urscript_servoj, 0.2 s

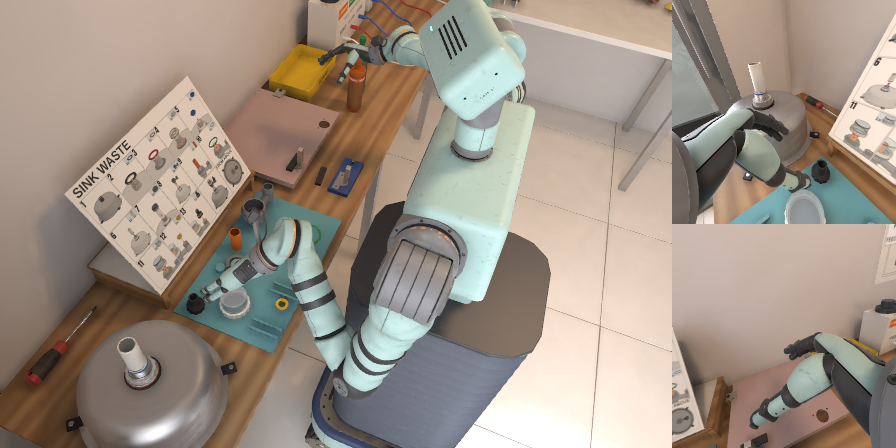R joints -17 59 28 127 74 -55 92, 421 -404 1057, 52 63 -57, 77 -64 0, 81, tips 13 -10 103, 18 89 104, 3 90 105. L joints 8 10 -27 129 9 -130 153, 419 207 922, 60 -12 -79, -19 -98 0, 60, tips 13 -3 105, 20 -75 106, 5 -75 105. Torso joints 285. Base. Camera 30 681 1839, 19 -61 -77, -93 -37 6
servoj([-0.3016, 1.0355, 0.4822, 2.2165, 1.2893, -0.9519, 1.6096]) # right
rq_move(0) # right
set_thumb([0.013, -0.010, 0.103]) # right
set_index([0.018, 0.089, 0.104]) # right
set_middle([0.003, 0.090, 0.105]) # right
servoj([0.1482, 0.1754, -0.4632, 2.2509, 0.1630, -2.2690, 2.6643]) # left
rq_move(67) # left
set_thumb([0.013, -0.003, 0.105]) # left
set_index([0.020, -0.075, 0.106]) # left
set_middle([0.005, -0.075, 0.105]) # left
set_torso([0.285])
set_base([0.000, 0.000, 0.0000])

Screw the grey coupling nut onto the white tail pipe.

servoj([-0.3017, 1.0358, 0.4828, 2.2160, 1.2906, -0.9511, 1.6087]) # right
servoj([0.1562, 0.1216, -0.5846, 2.1445, 0.0771, -2.2375, 2.7345]) # left
rq_move(66) # left
set_index([0.020, -0.076, 0.106]) # left
set_middle([0.005, -0.075, 0.106]) # left
